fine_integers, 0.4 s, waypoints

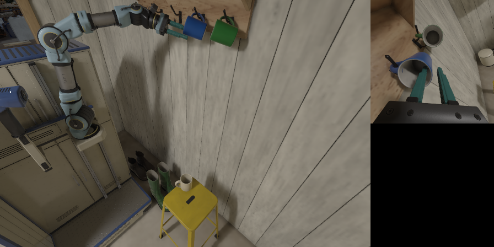R 658 -465 1556, 55 -79 -28, -67 -20 -72, 26. Camera 29 -1079 1719, 56 55 -62, 70 -71 1
65831,-46537,155567,15217,-19347,18348,2565

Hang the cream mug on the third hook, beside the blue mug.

60373,-43229,155215,15253,-19366,18387,2565
